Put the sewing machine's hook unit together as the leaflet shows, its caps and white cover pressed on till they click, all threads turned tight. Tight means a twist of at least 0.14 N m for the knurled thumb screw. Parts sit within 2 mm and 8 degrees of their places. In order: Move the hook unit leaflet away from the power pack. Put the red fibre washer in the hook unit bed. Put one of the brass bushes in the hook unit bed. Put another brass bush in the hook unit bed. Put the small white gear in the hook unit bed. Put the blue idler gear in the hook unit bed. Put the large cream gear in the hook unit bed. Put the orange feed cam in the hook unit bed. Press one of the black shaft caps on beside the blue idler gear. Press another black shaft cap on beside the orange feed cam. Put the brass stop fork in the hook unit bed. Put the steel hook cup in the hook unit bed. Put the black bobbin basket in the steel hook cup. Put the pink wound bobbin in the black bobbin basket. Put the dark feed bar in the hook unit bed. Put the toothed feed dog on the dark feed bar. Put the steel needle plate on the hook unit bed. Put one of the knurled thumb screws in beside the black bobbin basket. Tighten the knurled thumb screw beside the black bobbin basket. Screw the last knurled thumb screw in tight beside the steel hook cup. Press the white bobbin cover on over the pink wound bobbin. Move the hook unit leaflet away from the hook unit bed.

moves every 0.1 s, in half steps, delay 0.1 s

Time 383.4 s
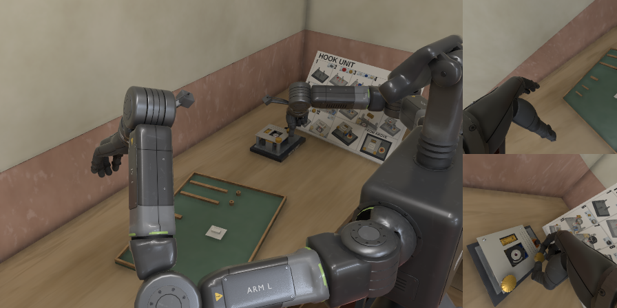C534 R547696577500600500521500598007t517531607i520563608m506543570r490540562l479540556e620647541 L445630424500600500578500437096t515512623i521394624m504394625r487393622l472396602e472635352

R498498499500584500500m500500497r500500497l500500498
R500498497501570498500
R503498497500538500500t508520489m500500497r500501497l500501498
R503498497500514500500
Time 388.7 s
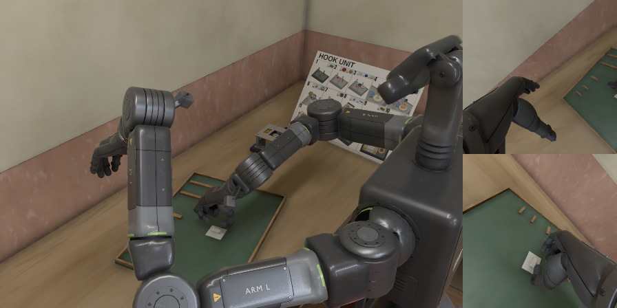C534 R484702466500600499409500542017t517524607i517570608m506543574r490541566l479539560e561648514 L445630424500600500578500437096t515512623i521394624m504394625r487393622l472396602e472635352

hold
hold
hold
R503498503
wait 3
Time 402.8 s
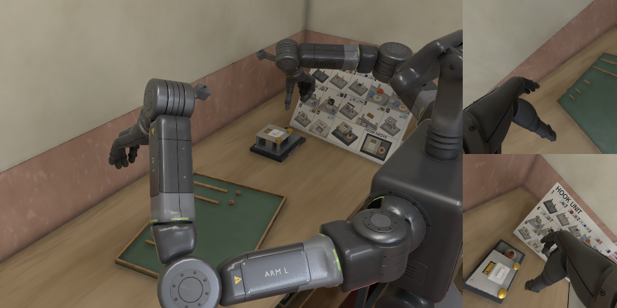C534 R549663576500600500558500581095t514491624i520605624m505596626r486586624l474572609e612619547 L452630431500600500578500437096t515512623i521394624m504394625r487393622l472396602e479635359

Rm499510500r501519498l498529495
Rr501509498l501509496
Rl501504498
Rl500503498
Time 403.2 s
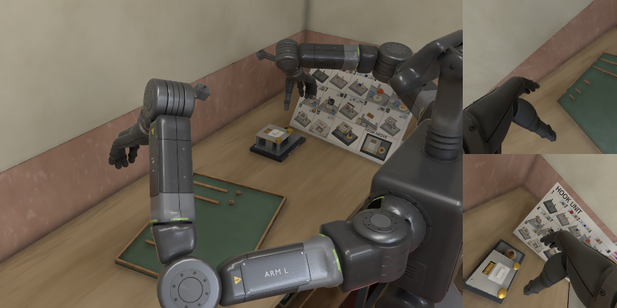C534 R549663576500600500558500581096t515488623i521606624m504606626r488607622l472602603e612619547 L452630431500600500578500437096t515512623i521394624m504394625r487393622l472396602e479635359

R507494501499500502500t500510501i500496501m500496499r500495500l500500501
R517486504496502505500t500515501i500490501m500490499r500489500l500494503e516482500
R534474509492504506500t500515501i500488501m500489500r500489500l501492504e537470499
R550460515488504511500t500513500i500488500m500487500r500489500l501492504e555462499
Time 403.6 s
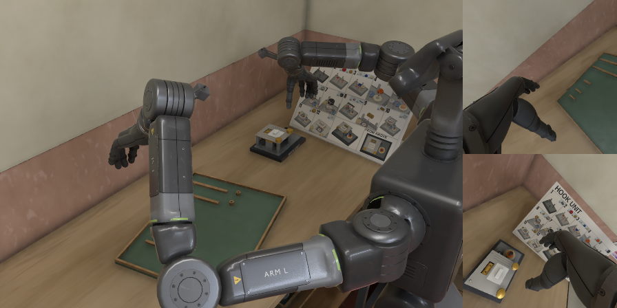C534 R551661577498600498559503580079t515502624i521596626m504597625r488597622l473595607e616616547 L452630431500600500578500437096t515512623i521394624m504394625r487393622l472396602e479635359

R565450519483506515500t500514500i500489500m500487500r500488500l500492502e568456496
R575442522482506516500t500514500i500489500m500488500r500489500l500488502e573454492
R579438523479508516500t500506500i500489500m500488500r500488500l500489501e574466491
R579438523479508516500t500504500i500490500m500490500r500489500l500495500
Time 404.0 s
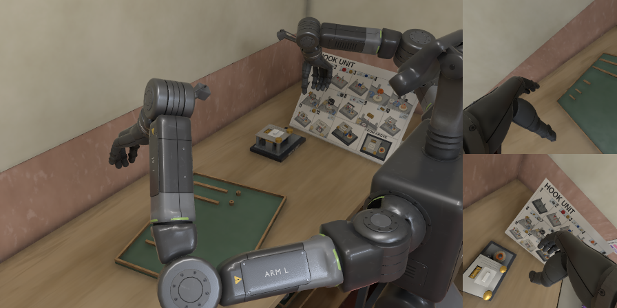C534 R564651581487598486561519577049t515517624i521581626m504581625r488582622l473582610e630608545 L452630431500600500578500437096t515512623i521394624m504394625r487393622l472396602e479635359

R579440523479508516500t500502500i500495500m500495500r500495500l500497500
R576440523480508518500i500496500m500497500r500496500l500496500
R579442523478508518500m500499500e553492489
R579444526476508519500t500499500r500499500l500501500e547488487
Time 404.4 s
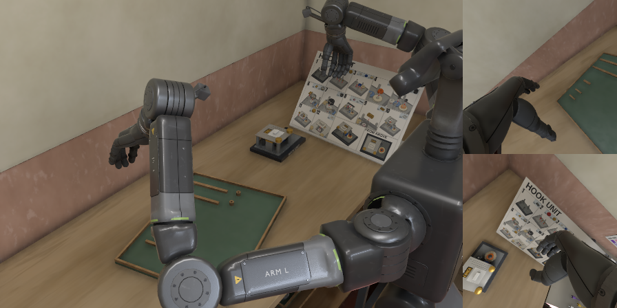C534 R578639585475593473562537569041t515518624i521574626m504575625r488575622l473577609e642608544 L452630432500600500578500437096t515512623i521394624m504394625r487393622l472396602e479635359

R581450530480508518500t500502500i500498500l500499500e540492489
R582456536487504513500t500501500i500501500m500499500l500499500
R581468540493502505500i500501500
R580478547 L501498498
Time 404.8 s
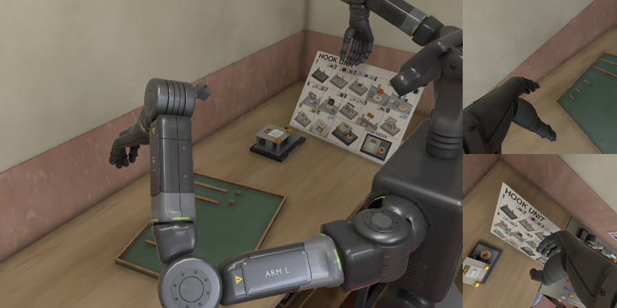C534 R592631591465587465560549563040t515519624i521574626m504575625r488575622l473577609e647607543 L453630431500600500578500437096t515512623i521394624m504394625r487393622l472396602e479635359

R576486552
R572492551
R565500547
R556508543
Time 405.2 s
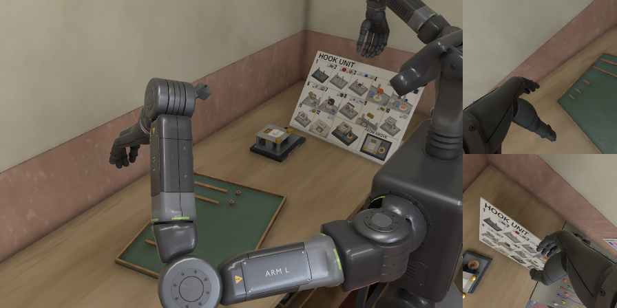C534 R608630602465587464560550562040t515519624i521575626m504574625r488575622l473577609e648607542 L453630432500600500578500437096t515512623i521394624m504394625r487393622l472396602e479635359

R545516539
R538524536
R533526532
R527522527
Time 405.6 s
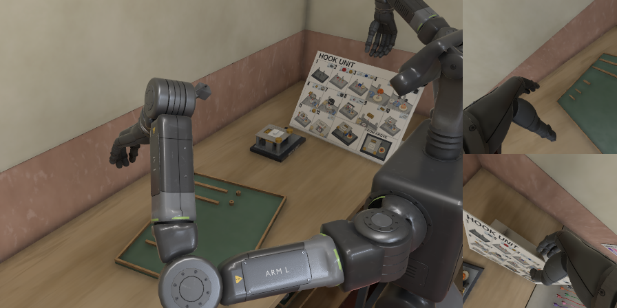C534 R616634610465587464560550562040t515519624i521575626m504574625r488575622l473577609e646609543 L453630432500600500578500437096t515512623i521394624m504394625r487393622l472396602e479635359

R519514518
hold
hold
hold
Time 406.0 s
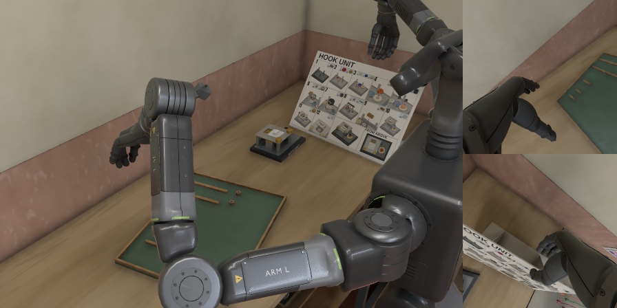C534 R619636612465587464561550562040t515519624i521575626m504574625r488575622l473577609e645609544 L453630432500600500578500437096t515512623i521394624m504394625r487393622l472396602e479635359

hold
hold
hold
R500496497
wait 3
R493510489e517504498
R485524483t500502500i500496500m500498500r500497500l500498500e529512496
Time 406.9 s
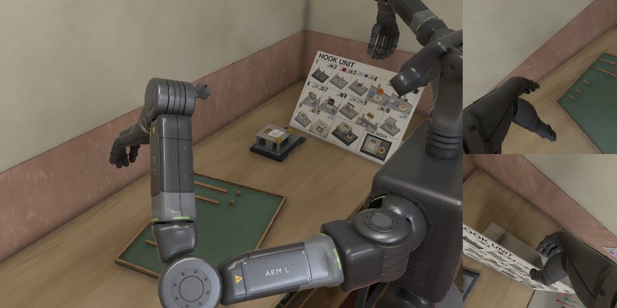C534 R619636612465587465561549562040t515519624i521575626m504574625r488575622l473577609e646609544 L453630432500600500578500437096t515512623i521394624m504394625r487393622l472396602e479635359

R484534479t500508500i500494500m500492500r500491500l500493500
R484534482t500510500i500494500m500495500r500495500l500491500
R485532483t500504500i500494500m500495500r500494500l500496500
R487530484t500503500i500495500m500496500r500496500l500497500
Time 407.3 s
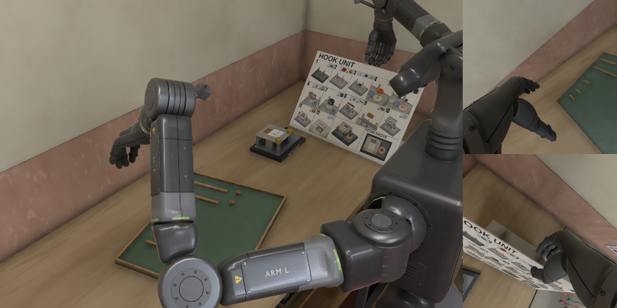C534 R615643609466587465561549562026t515527624i521568626m504568625r488569622l473569610e652613543 L453630432500600500578500437096t515512623i521394624m504394625r487393622l472396602e479635359

R489526486t500506499i500495499m500498500
R490520487t500501500i500499500m500499500
R492512491t500505499i500496499m500498500
Rt501512496i500493498m500496499
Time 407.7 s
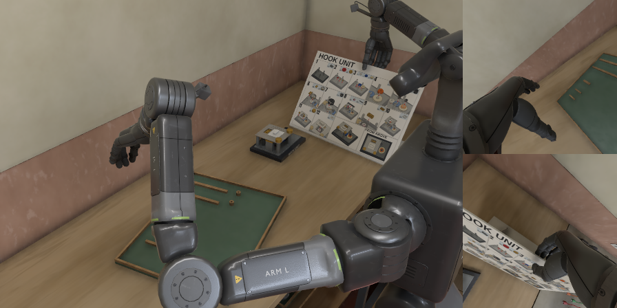C534 R613648607466587465561549562019t515530624i521564625m504565625r488565622l472568610e655616543 L453630432500600500578500437096t515512623i521394624m504394625r487393622l472396602e479635359

Rt500499500i500501500m500499500
Rt500497501i500501501m500498500r500497500l500496500
Rt499497502i500499501m500496500r500494500l500494500
Rm500496500l500494500
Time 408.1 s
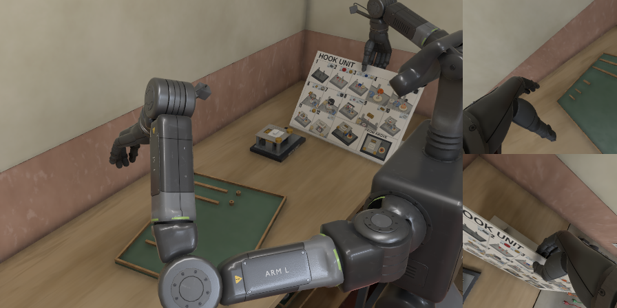C534 R613649607465587465561549562015t515532624i521562625m504562625r488563622l472565610e655616543 L453630432500600500578500437096t515512623i521394624m504394625r487393622l472396602e479635359

Rt500503500i500495500m500496500r500494500l500494500
Rt500503500i500496500m500496500r500494500l500494500
Rt500503500i500496500m500496500r500494500l500494500
Rt500503500i500495500m500496500r500494500l500495500
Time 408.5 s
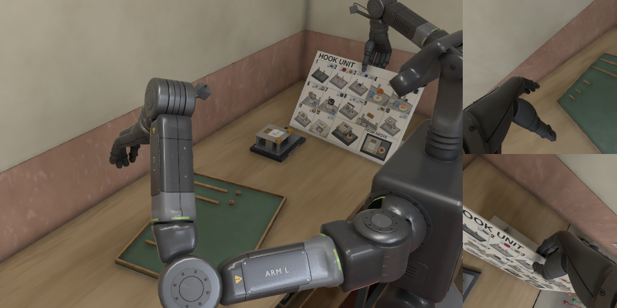C534 R613649607466587465561549562006t515535624i521556625m504557625r488556622l472557610e655616543 L453630432500600500578500437096t515512623i521394624m504394625r487393622l472396602e479635359

Rt500503500i500495500m500496500r500500499
Rt500503500i500496500m500495500
Rt500505499i500497499m500499500r500498499l501497500
Rt502517493i499491495m500497497r500498499
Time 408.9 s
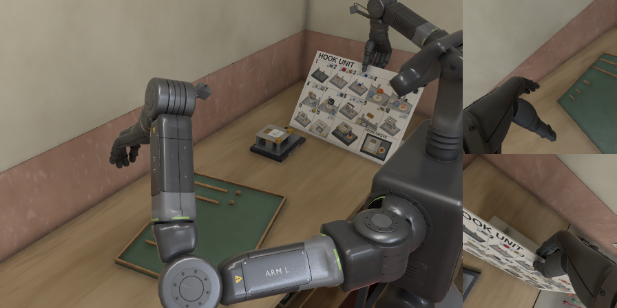C534 R613649607465587465561549562000t515537624i521553626m504553626r488554621l472553610e655616543 L453630432500600500578500437096t515512623i521394624m504394625r487393622l472396602e479635359

Rt504528486i498485492m500494495r500497499
Rt504530485i498483492m501493496r501496498l501497499
Rm501492496
R503496497i500482492l501496499
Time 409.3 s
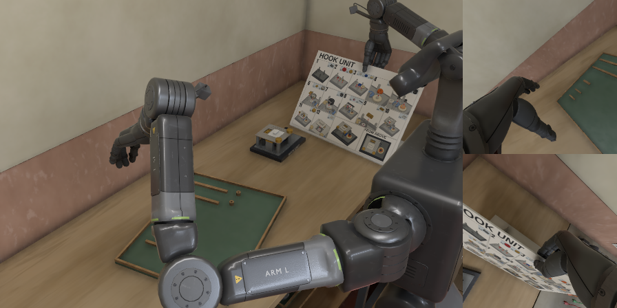C534 R613649607466587465560549562000t515540623i521552625m504553624r488553621l472552610e655616543 L453630432500600500578500437096t515512623i521394624m504394625r487393622l472396602e479635359

Rr500497499
Rr500498499l500498499
hold
R500488497
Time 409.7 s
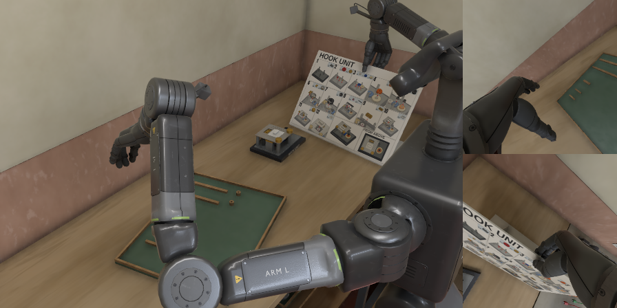C534 R613649607465587465560549562000t517540624i524551625m504552624r488552621l473550609e655616543 L453630432500600500578500437096t515512623i521394624m504394625r487393622l472396602e479635359

R498476499
R498464499
R500456497
R503448497
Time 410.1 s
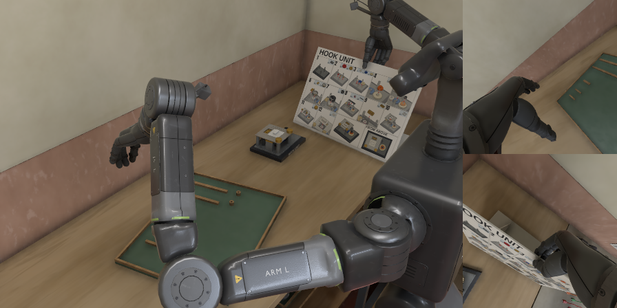C534 R613644607466587465561549562000t517539624i524552625m504552624r488552621l473549609e653614543 L453630432500600500578500437096t515512623i521394624m504394625r487393622l472396602e479635359

R505440494t501530485i495482491m500494497l501499500
R509448492500494500500
R512468492500486500500
R515486491500482500500
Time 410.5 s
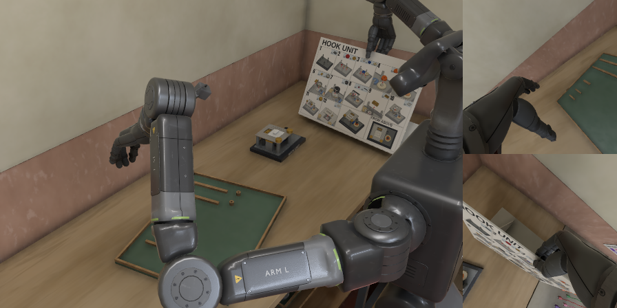C534 R615635606467587464558549565000t515540623i520552625m504552624r488551620l473549609e650610543 L453630432500600500578500437096t515512623i521394624m504394625r487393622l472396602e479635359

R516494493500480500500
R518496491499480502500e515496494
R519496490499480502500e518500494
R520494488500480500500
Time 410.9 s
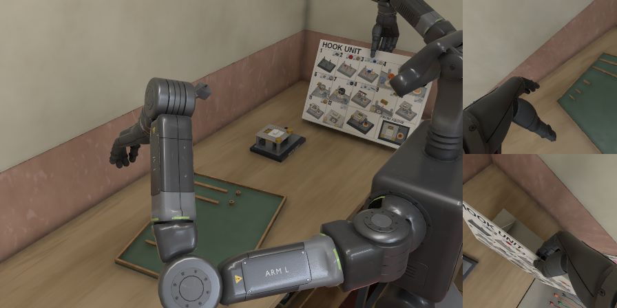C534 R618635605472587459549550572000t515540623i520552625m504552624r488551620l474549609e653610542 L453630432500600500578500437096t515512623i521394624m504394625r487393622l472396602e479635359

R520494488500480500500
R519496490500480500500
R519496490500480500500
R519496490500480500500
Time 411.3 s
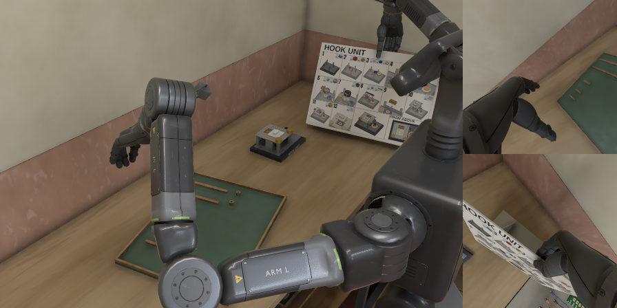C534 R622635603478587456539549578000t515540623i520552625m504552624r488551620l474549609e657612541 L453630432500600500578500437096t515512623i521394624m504394625r487393622l472396602e479635359

R519494490500480500500
R516494490500478500500
R513494490500478500500
R510496490500480500500
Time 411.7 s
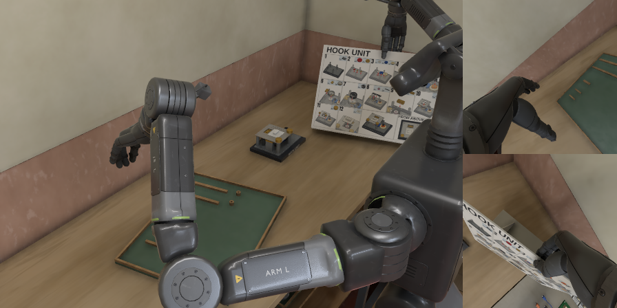C534 R626635602485587453527549583000t515540623i520552625m504552624r488551620l474549609e659614541 L453630432500600500578500437096t515512623i521394624m504394625r487393622l472396602e479635359

R506496492500482500500
R503496493500482500500
R501496493499480502500
R498496493497480500500r500500501l499500500
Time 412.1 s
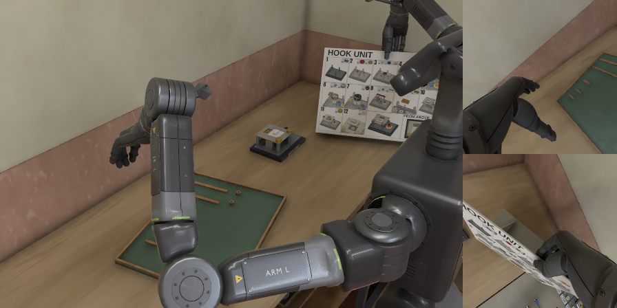C534 R627635601491587452516549586000t515540623i520552625m504552624r488551620l474549609e660614540 L453630432500600500578500437096t515512623i521394624m504394625r487393622l472396602e479635359

R498496493498480499500
R498494493500480500500
R499494494500480500500r500498499
R499494494500480500500
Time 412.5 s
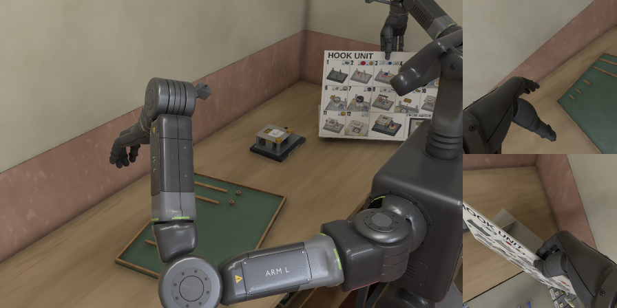C534 R627635600497587450504550587000t515540623i520552625m504552624r488552621l473549609e660614541 L453630432500600500578500437096t515512623i521394624m504394625r487393622l472396602e479635359

R498496493500480500500
R496496492500480500500
R498496493500480500500
R497494495500480500500
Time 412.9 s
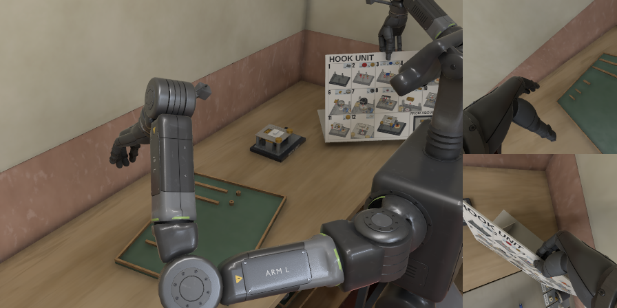C534 R627635599504587451493550586000t515540623i520552625m504552624r488551621l473549609e660615541 L453630432500600500578500437096t515512623i521394624m504394625r487393622l472396602e479635359

R497496495500480500500e501494496
R498496493500480500500
R498494493500480500500
R496494492500480500500
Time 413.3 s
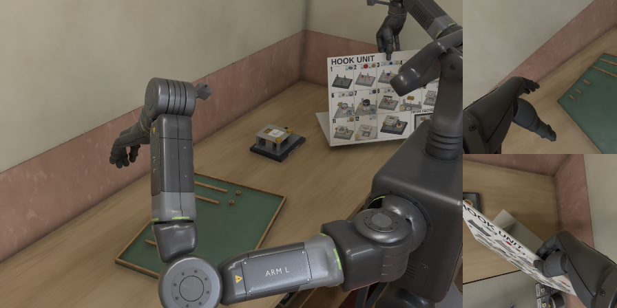C534 R627635599511587452481550585000t515540623i520552625m504552624r488551621l473549609e660614540 L453630432500600500578500437096t515512623i521394624m504394625r487393622l472396602e479635359

R496496492500480500500
R496496492500480500500
R496496492500480500500
R496494492500480500500
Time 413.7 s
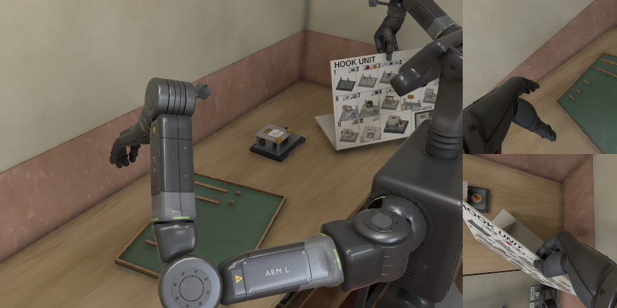C534 R627635598517587454469549581000t515540623i520552625m504552624r488551621l473549609e660614540 L453630432500600500578500437096t515512623i521394624m504394625r487393622l472396602e479635359

R496494492500480500500t502529485m501495498
R496496492500480500500
R495496491500480500500
R495496491500480500500
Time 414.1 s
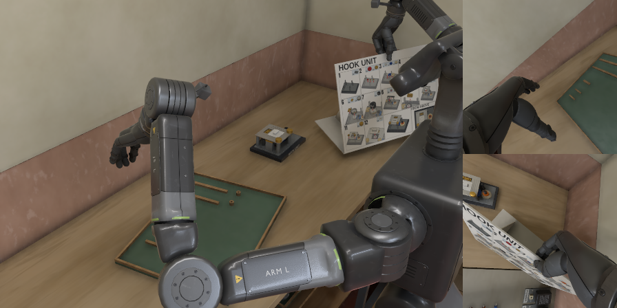C534 R626635597523587456460549577000t515540623i520552625m505552624r488551621l473549609e660614540 L453630432500600500578500437096t515512623i521394624m504394625r487393622l472396602e479635359

R493496489498480499500
R490496484498480499500
R482494475500478500500
R477494468500478500500
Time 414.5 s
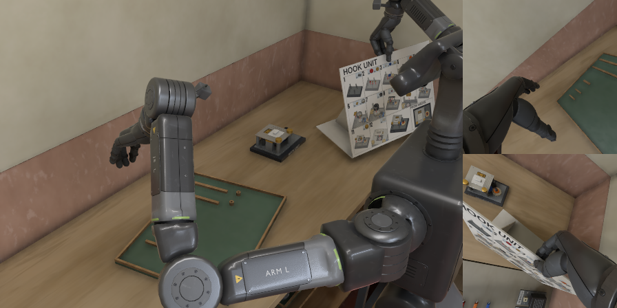C534 R624635595530587460448550570000t515540623i520552625m505552624r488551621l473549609e661615540 L453630432500600500578500437096t515512623i521394624m504394625r487393622l472396602e479635359

R474496466500480500500
R472496467500480500500
R472496467500480500500
R472494467500480500500
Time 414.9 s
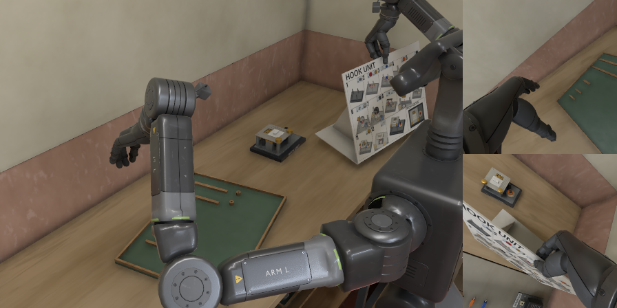C534 R619635589535587465439549562000t515540623i520552625m505552624r488551621l473549609e662616540 L453630432500600500578500437096t515512623i521394624m504394625r487393622l472396602e479635359

R474496466500480500500e505496497
R474496466499480502500
R474496466497480500500
R469496465498480499500
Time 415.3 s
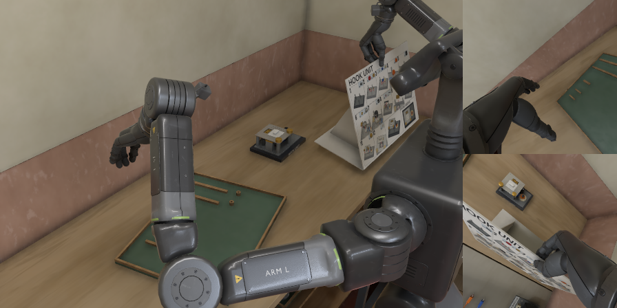C534 R614635583539587470431549553000t515540623i520552625m505552624r488551621l473549609e663616540 L453630432500600500578500437096t515512623i521394624m504394625r487393622l472396602e479635359

R467494465500480500500
R459496459500486500500
R451496452500492500500
R442496445
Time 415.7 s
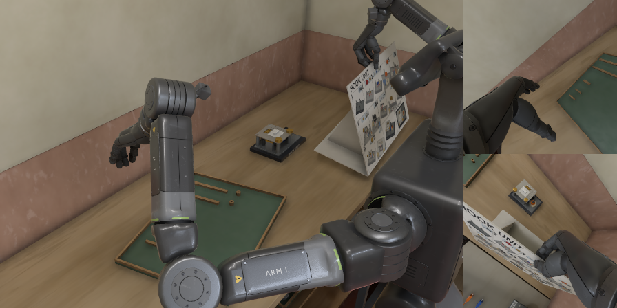C534 R607635576542587474426549545000t515540623i520552625m505552624r488551621l473549609e661616540 L453630432500600500578500437096t515512623i521394624m504394625r487393622l472396602e479635359

R439494445
R437496444e480480502
R438496447e477478502
R439496448e475478503
